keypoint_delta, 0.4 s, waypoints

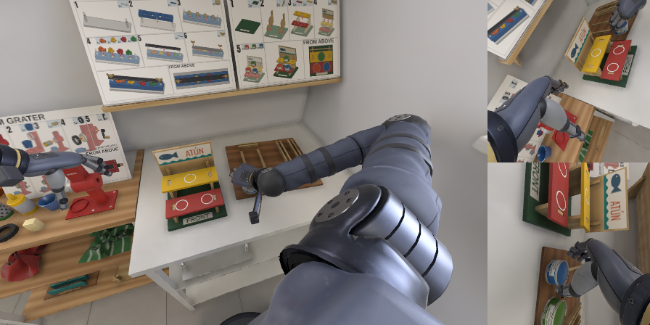R 16 526 432, 23 82 52, -91 0 41, 71, tips 15 4 124, 21 90 126, 4 90 125, -13 90 122, -27 92 108. L -407 380 299, 0 100 0, -39 0 -92, 96, tips 15 12 123, 21 -106 124, 4 -106 125, -13 -107 122, -28 -104 102. Base. Head -45 44. Camera 593, 0 70 72, 100 0 0

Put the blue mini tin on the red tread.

R504518511505500498497500502t500498500i500502500m500500500r500502500l500501500 L500500500 B500500500
